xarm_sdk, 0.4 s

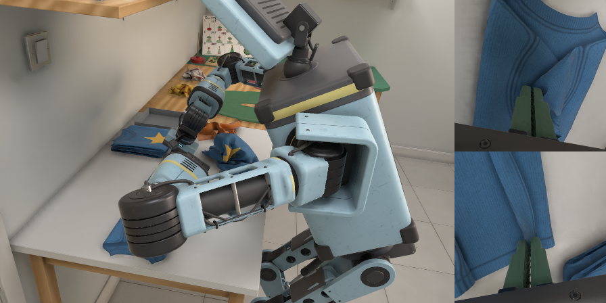R 498 -162 25, 42 0 -91, 91 -2 42, 4. L 433 155 31, 42 0 -91, 91 0 42, 2. Base. Camera 186 875 691, 9 -87 -49, -98 -15 9
right.set_servo_cartesian([498.2, -161.9, 25.0, 155.1, -0.4, 89.2])
right.set_gripper_position(31)
left.set_servo_cartesian([432.8, 155.0, 31.2, 155.2, -0.3, 89.8])
left.set_gripper_position(14)
base.move(0.0, 0.0, 0.0)

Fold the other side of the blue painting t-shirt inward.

right.set_servo_cartesian([496.9, -162.6, 25.2, 157.3, 0.1, 89.2])
right.set_gripper_position(108)
left.set_servo_cartesian([432.5, 154.8, 31.8, 158.3, -0.1, 89.8])
left.set_gripper_position(129)
